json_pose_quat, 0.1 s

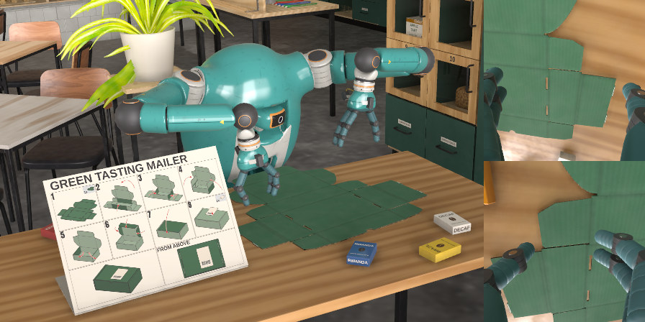R 455 -178 840, -1 14 -99, -11 98 14, 66, tips 0 -42 146, 12 41 147, -12 41 146. L 414 171 926, 0 -13 -99, -11 98 -13, 126, tips 0 75 145, 12 -74 147, -12 -74 147. Base. Camera 2121 -964 1608, -86 38 -34, 42 90 -5
{"right": {"position": [0.455, -0.178, 0.840], "rotation": [0.003, 0.056, -0.996, -0.070], "gripper": 0.066, "thumb": [0.000, -0.042, 0.146], "index": [0.012, 0.041, 0.147], "middle": [-0.012, 0.041, 0.146]}, "left": {"position": [0.414, 0.171, 0.926], "rotation": [0.004, 0.056, -0.996, 0.067], "gripper": 0.126, "thumb": [0.000, 0.075, 0.145], "index": [0.012, -0.074, 0.147], "middle": [-0.012, -0.074, 0.147]}, "base": [0.000, 0.000, 0.000]}

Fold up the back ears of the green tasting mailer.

{"right": {"thumb": [0.000, -0.043, 0.145], "middle": [-0.012, 0.041, 0.147]}, "left": {"position": [0.414, 0.171, 0.912], "thumb": [0.000, 0.072, 0.145], "index": [0.012, -0.071, 0.147], "middle": [-0.012, -0.071, 0.147]}}
